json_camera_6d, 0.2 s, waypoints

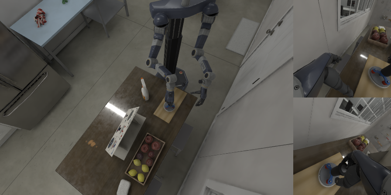R 213 35 1375, 6 37 93, -7 93 -37, 33, tips 15 14 125, 15 80 125, 7 43 74, -10 40 65, -22 39 59. L 421 13 1374, -56 40 73, -31 -91 26, 96, tips 15 12 123, 21 -106 124, 4 -106 125, -13 -107 122, -28 -104 102. Base. Camera 1425, -6 -39 -92
{"right": {"position": [0.213, 0.035, 1.375], "rotation": [0.996, 0.047, -0.081, -0.074, 0.927, -0.368], "gripper": 0.033, "thumb": [0.015, 0.014, 0.125], "index": [0.015, 0.080, 0.125], "middle": [0.007, 0.043, 0.074], "ring": [-0.010, 0.040, 0.065], "little": [-0.022, 0.039, 0.059]}, "left": {"position": [0.421, 0.013, 1.374], "rotation": [-0.770, 0.079, -0.633, -0.309, -0.914, 0.263], "gripper": 0.096, "thumb": [0.015, 0.012, 0.123], "index": [0.021, -0.106, 0.124], "middle": [0.004, -0.106, 0.125], "ring": [-0.013, -0.107, 0.122], "little": [-0.028, -0.104, 0.102]}, "base": [0.000, 0.000, 0.000]}

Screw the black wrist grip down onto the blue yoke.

{"right": {"position": [0.213, 0.036, 1.376], "rotation": [0.935, -0.345, 0.080, 0.349, 0.860, -0.372], "gripper": 0.033, "thumb": [0.014, 0.013, 0.124], "index": [0.015, 0.080, 0.125], "middle": [0.007, 0.043, 0.074], "ring": [-0.010, 0.040, 0.066], "little": [-0.021, 0.039, 0.059]}, "left": {"position": [0.421, 0.014, 1.374], "rotation": [-0.770, 0.079, -0.633, -0.310, -0.914, 0.262], "gripper": 0.096, "thumb": [0.015, 0.012, 0.123], "index": [0.021, -0.106, 0.124], "middle": [0.004, -0.106, 0.125], "ring": [-0.013, -0.107, 0.122], "little": [-0.028, -0.104, 0.102]}, "base": [0.000, 0.000, 0.000]}
